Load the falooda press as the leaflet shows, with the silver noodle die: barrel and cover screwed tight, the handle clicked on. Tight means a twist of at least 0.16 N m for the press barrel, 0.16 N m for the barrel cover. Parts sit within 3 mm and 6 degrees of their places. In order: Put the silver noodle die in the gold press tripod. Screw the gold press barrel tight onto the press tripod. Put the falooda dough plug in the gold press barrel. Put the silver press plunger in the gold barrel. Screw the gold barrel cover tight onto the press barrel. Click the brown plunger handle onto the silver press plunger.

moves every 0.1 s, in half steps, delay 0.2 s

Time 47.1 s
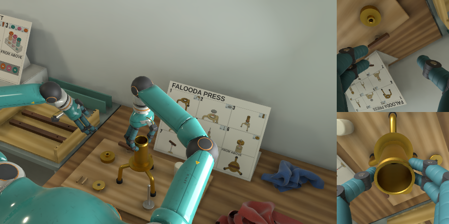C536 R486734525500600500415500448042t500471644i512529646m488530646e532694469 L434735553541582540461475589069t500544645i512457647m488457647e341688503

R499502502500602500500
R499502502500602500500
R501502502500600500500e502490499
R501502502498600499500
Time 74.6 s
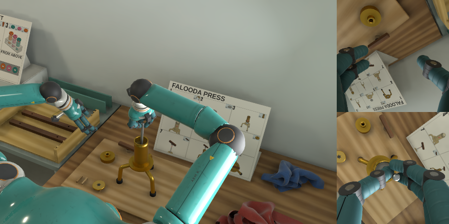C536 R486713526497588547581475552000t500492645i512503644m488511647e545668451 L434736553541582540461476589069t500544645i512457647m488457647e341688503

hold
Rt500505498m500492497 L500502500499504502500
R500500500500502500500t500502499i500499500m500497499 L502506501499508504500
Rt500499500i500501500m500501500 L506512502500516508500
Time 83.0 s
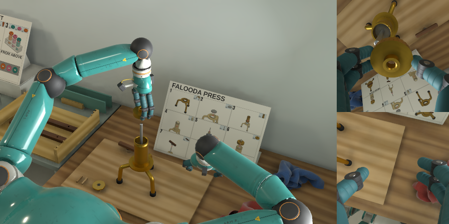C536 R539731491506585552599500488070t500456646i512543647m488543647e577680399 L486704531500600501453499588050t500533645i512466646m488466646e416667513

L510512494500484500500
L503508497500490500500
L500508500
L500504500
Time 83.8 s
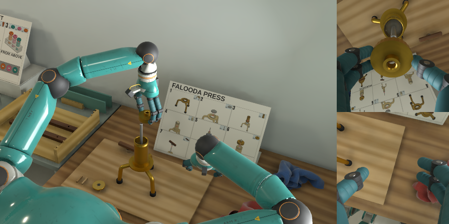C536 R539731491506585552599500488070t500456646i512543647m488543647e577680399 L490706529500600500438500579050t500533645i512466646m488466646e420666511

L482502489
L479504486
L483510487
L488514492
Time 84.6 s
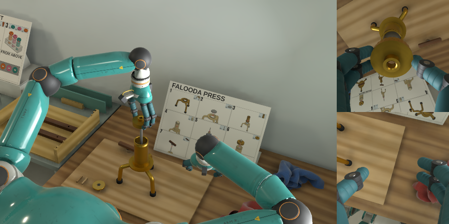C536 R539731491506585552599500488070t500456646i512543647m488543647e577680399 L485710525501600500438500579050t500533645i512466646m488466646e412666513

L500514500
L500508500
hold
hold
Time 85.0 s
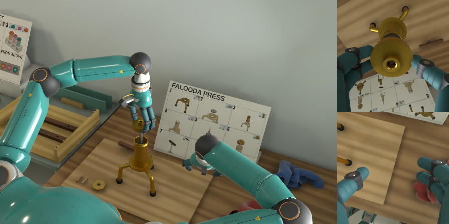C536 R539731491506585552599500488070t500456646i512543647m488543647e577680399 L485714525500600500438500579050t500533645i512466646m488466646e412668515

hold
L500504500
L500512500
L500522500
L502530501
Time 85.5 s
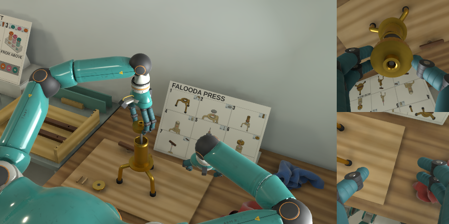C536 R539731491506585552599500488070t500456646i512543647m488543647e577680399 L485715525500600500438500579050t500533645i512466646m488466646e412668515

L502538501
L500542500
L500540500
L499534502
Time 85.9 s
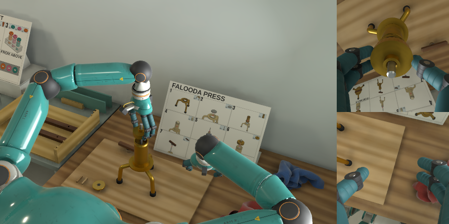C536 R539731491506585552599500488070t500456646i512543647m488543647e577680399 L485722525500600500438500579050t500533645i512466646m488466646e411671516

L500524500
L498516499
L500512500
L500514500
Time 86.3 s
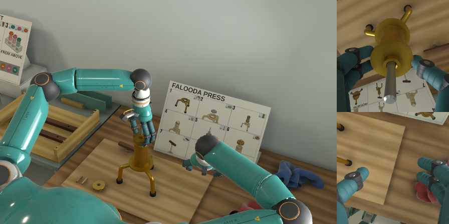C536 R539731491506585552599500488070t500456646i512543647m488543647e577680399 L485728525501600500438500579050t500534645i512466646m488466646e411674518

hold
hold
hold
hold
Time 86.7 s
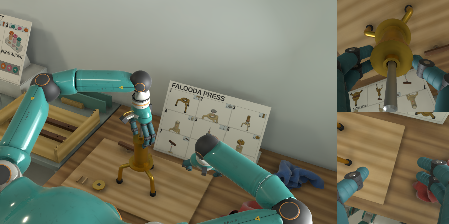C536 R539731491506585552599500488070t500456646i512543647m488543647e577680399 L485730525501600500438501579050t500534645i512466646m488467646e410675518

L499500502502504501500
L499502502502524501500
L499502502500548500500
L499502504500570500500
L499502504500584500500
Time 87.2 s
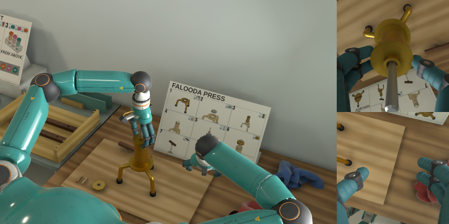C536 R539731491506585552599500488070t500456646i512543647m488543647e577680399 L485730525500600501444499583050t500534645i512466646m488467646e411675518

L499502504502588501500
L499502504502588501500
L499504504502590501500
L501502504502590501500
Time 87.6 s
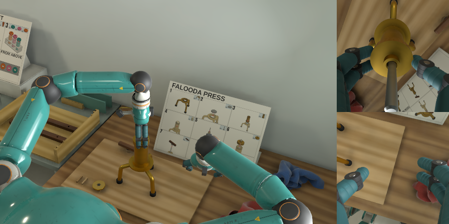C536 R539731491506585552599500488070t500456646i512543647m488543647e577680399 L485730525501600500500500600050t500533645i512466646m488466646e411678519

L501502504502590501500
L501504504502590501500
L499504504502588501500t500476493i500521495m500520496
L499502504500588500500
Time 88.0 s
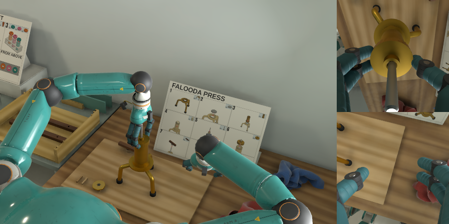C536 R539731491506585552599500488070t500456646i512543647m488543647e577680399 L486730525501600500562499578050t500533645i512466646m488466646e411681520

L501502504500590500500
L501502504502588499500
L501502504502588499500
L501502504502590499500
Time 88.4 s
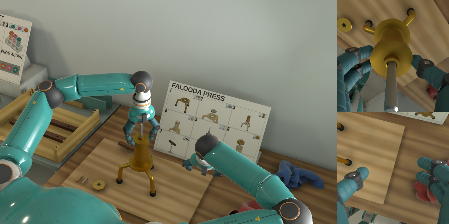C536 R539731491506585552599500488070t500456646i512543647m488543647e577680399 L486730525500600500597500523050t500533645i512466646m488466646e412684521

L501504504502590499500
L501504504501588498500
L501502504500588500500
L501502504500590500500
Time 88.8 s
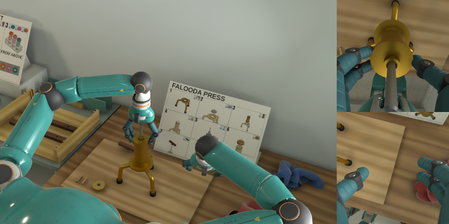C536 R539731491506585552599500488070t500456646i512543647m488543647e577680399 L486730524500600501590500457050t500534645i512466646m488466646e412686522

L501502504501590498500
L501502504502588499500
L501502504502588499500
L501502502500590500500
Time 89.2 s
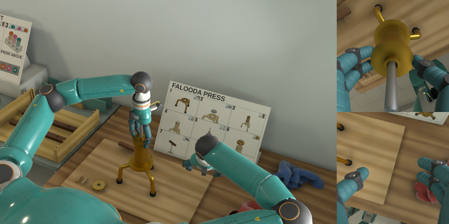C536 R539731491506585552599500488070t500456646i512543647m488543647e577680399 L485730524500600500544500410050t500534645i512467646m488467646e412688522

L501502502500590500500
L501502502500590500500
L501504502500588500500
L501502502500578500500
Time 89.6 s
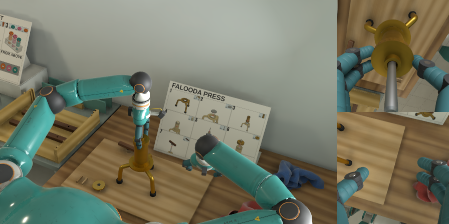C536 R539731491506585552599500488070t500456646i512543647m488543647e577680399 L485730524500600500479500402050t500534645i512467646m488467646e413690522

L499502502501566498500
L499502502501542498500
L501502502500516500500
hold
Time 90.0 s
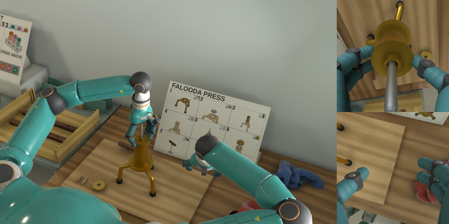C536 R539731491506585552599500488070t500456646i512543647m488543647e577680399 L485730524501600500429501430050t500534645i512467646m488467646e413691523

hold
L500500500
hold
hold
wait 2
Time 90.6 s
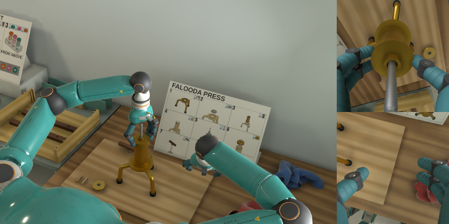C536 R539731491506585552599500488070t500456646i512543647m488543647e577680399 L485730524500600500424501435050t500534645i512467646m488467646e413692523

L501502502t500487497i500510498m500509498
L501504502t500499500i500501500m500501500e496490499
Lt500501500i500498500m500498500e494484498
L500504500500498500500t500502500i500497500m500497500
Lt500503500i500496500m500496500
L500500500500494500500t500504500i500496500m500495500
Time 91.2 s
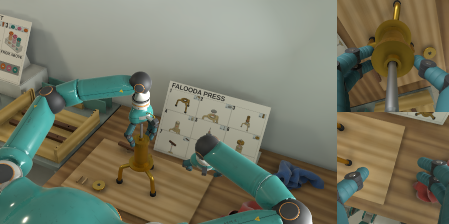C536 R539731491506585552599500488070t500456646i512543647m488543647e577680399 L485731525500600500424501435054t500537645i512465646m488466646e412690522

L500500500500474500500
L500500500500450500500m500498500
L500502500500422500500
L500500500500402500500e497486497
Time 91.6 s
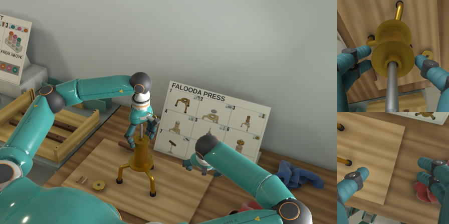C536 R539731491506585552599500488070t500456646i512543647m488543647e577680399 L485731525500600501434501425062t500540645i512461646m488461646e412689522

L502500499498394499500
L502500499498392499500
L500502500500392500500
L500502500500390500500
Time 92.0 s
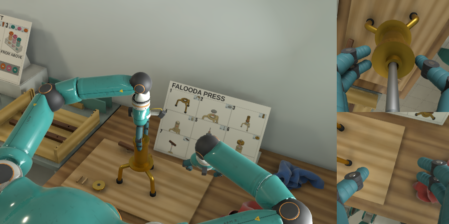C536 R539731491506585552599500488070t500456646i512543647m488543647e577680399 L485731525500600500501500400063t500541645i512461646m488461646e412687522

L502502501498390499500
L502500501498392499500
L499500502500392500500
L499500502500392500500e495482495
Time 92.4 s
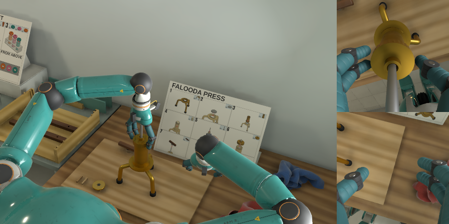C536 R539731491506585552599500488070t500456646i512543647m488543647e577680399 L486731525500600500574500433063t500541645i512461646m488461646e412685521

L500502500500392500500
L500500500500392500500
L500502500498392499500
L499500502498390499500
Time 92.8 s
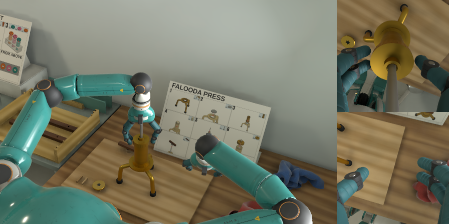C536 R539731491506585552599500488070t500456646i512543647m488543647e577680399 L486731525500600501600500509063t500541645i512461646m488461646e411682520

L499500502500392500500
L500500500500392500500
L501502498498392499500e498480493
L500502500498396499500t500496500i500504500m500504500
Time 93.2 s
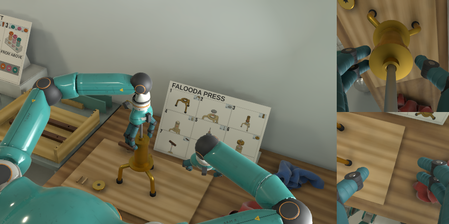C536 R539731491506585552599500488070t500456646i512543647m488543647e577680399 L485732525500600501562499579063t500541645i512461646m488461646e411680520

L500500500500414500500t500495500i500505500m500505500
L500500500500436500500t500495500m500505500
L500500500500466500500t500495500i500500501m500505500
L499500502500488500500t500495500i500499500m500500501
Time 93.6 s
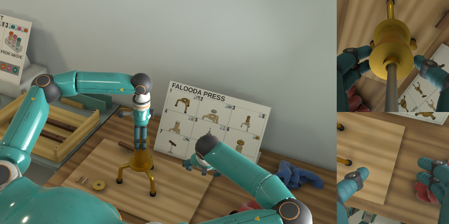C536 R539731491506585552599500488070t500456646i512543647m488543647e577680399 L485732525500600501496499600056t500537645i512464646m488464646e411676519

Lt500495499i500505499m500504499
L500500500500498500500t500483496i500516497m500514497
Lt500473491i500525494m500524494
L500500500500504500500t500470490i500526494m500526494
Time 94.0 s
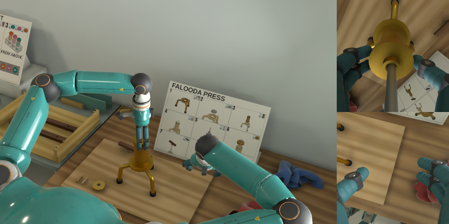C536 R539731491506585552599500488070t500456646i512543647m488543647e577680399 L485732525500600501486499599053t500534645i512464646m488464647e411676518

L500500500500524500500t500469489i500526493m500526493
L500500500500550500500t500470490i500525494m500524494
L499502502500580500500t500472490i500524494m500523494
L499502502500600500500t500472491i500523494
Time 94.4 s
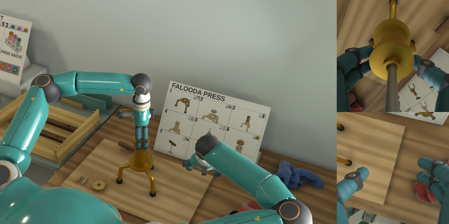C536 R539731491506585552599500488070t500456646i512543647m488543647e577680399 L485732525500600501498499600050t500533645i512466646m488466646e411676518

L500502500502606501500t500473492i500522495m500522495
L499502502502608501500t500474492
L499502502502610501500
L499502502502610501500
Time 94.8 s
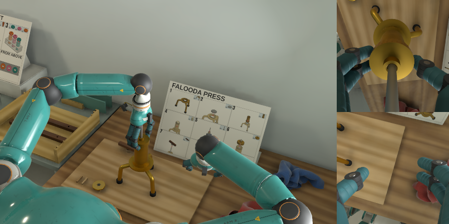C536 R539731491506585552599500488070t500456646i512543647m488543647e577680399 L486732525500600501566499575050t500533645i512466646m488466646e411679520

L499502502502610501500
L499502502500610500500e497508503
L499502504501610498500
L499502504501608498500
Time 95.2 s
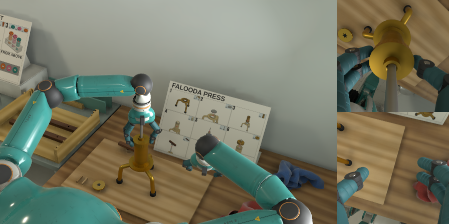C536 R539731491506585552599500488070t500456646i512543647m488543647e577680399 L486732524500600501600500502050t500533645i512466646m488466646e412683521

L499502504502608501500
L499502504502610501500
L499502504501610498500
L499502504501610498500
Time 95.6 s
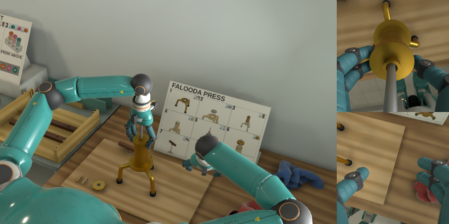C536 R539731491506585552599500488070t500456646i512543647m488543647e577680399 L485732524500600501569501428050t500534645i512466646m488466646e412685521

L499502504502610501500
L501502504502608501500
L501502502500608500500e500504500
L501502502500606500500
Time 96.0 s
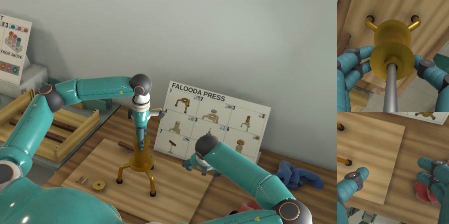C536 R539731491506585552599500488070t500456646i512543647m488543647e577680399 L485732524500600501493501400050t500534645i512466646m488467646e412688522

L501502502500588500500
L501502502500562500500
L501502502500534500500
hold
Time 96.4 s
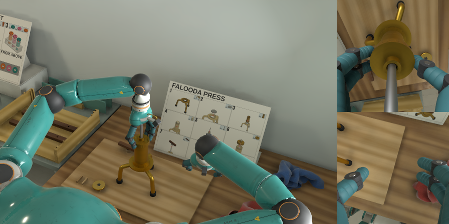C536 R539731491506585552599500488070t500456646i512543647m488543647e577680399 L485732524500600500430500428050t500534645i512467646m488467646e412689522

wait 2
Lt500486497i500511498m500510498
Lt500499500i500501500m500501500
L500502500501498498500t500501500i500499500m500499500
L500502500t500502500i500497500m500497500
L500502500500496500500t500503500i500496500m500496500
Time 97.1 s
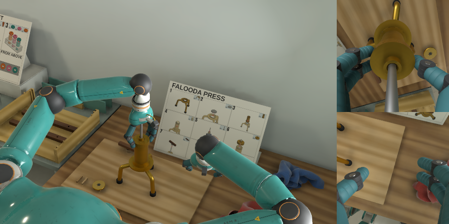C536 R539731491506585552599500488070t500456646i512543647m488543647e577680399 L485732525500600500424500436052t500535645i512466646m488467646e412690522

L500502500500492500500t500503500i500496500m500496500
L502500501500474500500
L500498500500450500500m500498500
L501498498500424500500t500501500
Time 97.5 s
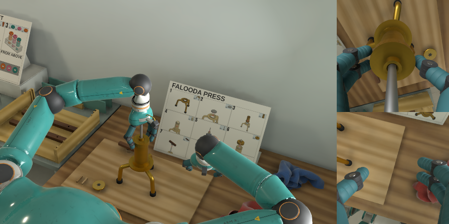C536 R539731491506585552599500488070t500456646i512543647m488543647e577680399 L485733525501600500426501433059t500539645i512462646m488463646e412690523

L500500500500404500500
L500500500498396499500
L502500501498396499500
L502500501498396499500
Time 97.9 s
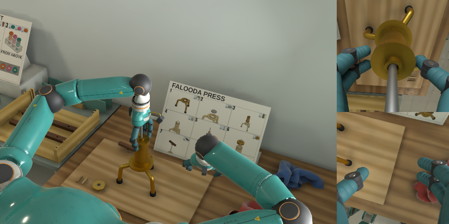C536 R539731491506585552599500488070t500456646i512543647m488543647e577680399 L485732525501600501470501405062t500540645i512461646m488461646e412689522

L502500501500394500500
L500498500500394500500e499482496
L500498500498396499500
L500500500498396499500
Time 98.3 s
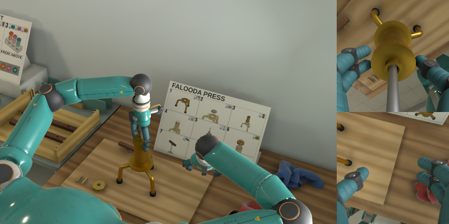C536 R539731491506585552599500488070t500456646i512543647m488543647e577680399 L485732525501600501547500412062t500540645i512461646m488461646e412687522

L499500502500394500500
L500500500500394500500
L500500500498396499500
L500500500498396499500
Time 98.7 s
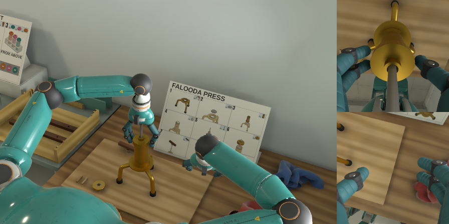C536 R539731491506585552599500488070t500456646i512543647m488543647e577680399 L485732525500600501596500472062t500540645i512461646m488461646e411684521

L499498502500396500500e500480494
L500500500500394500500
L500500500498394499500
L500500500498396499500
